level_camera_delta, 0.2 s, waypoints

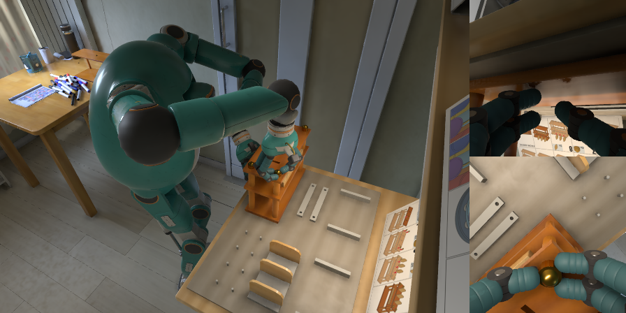R 86 564 564, 1 100 2, -93 1 -37, 10, tips 0 -14 129, 12 14 130, -12 13 130. L 65 710 680, 44 61 -66, 83 0 56, 12, tips 0 15 145, 12 -14 146, -12 -14 147. Base. Camera 753, -3 66 75, 100 5 0

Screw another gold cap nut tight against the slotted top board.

R501500499500561501490t500503498i500496498m500496499 L500504500501500500502t500500500i500496502m500500500 B500500500
